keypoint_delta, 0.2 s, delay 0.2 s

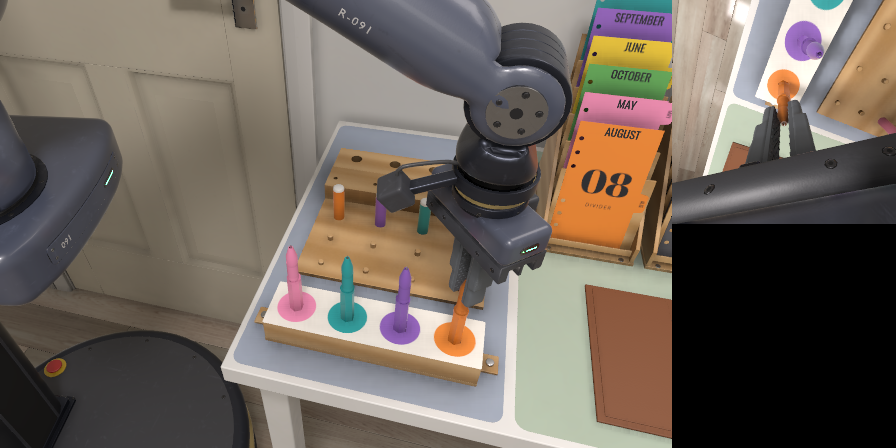R 125 416 349, 0 100 1, -43 -1 90, 12. Base. Camera 537, -1 69 73, 100 2 0

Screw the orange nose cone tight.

R500500500487499510512500492 B500500500
